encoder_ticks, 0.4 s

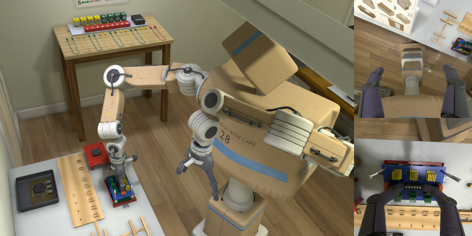R joints 69 67 -115 102 -48 -16 55, 258 -441 874, 0 0 -100, 40 91 0, 39, tips 0 -28 146, 0 28 146. L joints 129 -12 -95 91 -75 38 -74, 284 -21 1233, 0 0 -100, 0 -100 0, 126, tips 0 75 146, 0 -74 147. Torso joints 663. Base. Camera 915 409 2095, -60 -50 -62, -67 74 5
2836,2806,738,3204,1506,1862,2668,39,0,-28,146,0,28,146,3514,1913,965,3081,1197,2475,1206,126,0,75,146,0,-74,147,663,0,0,2048

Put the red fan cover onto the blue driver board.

2859,2825,747,3235,1472,1860,2681,42,0,-29,146,0,29,146,3514,1913,965,3082,1197,2475,1207,126,0,75,146,0,-74,147,663,0,0,2048
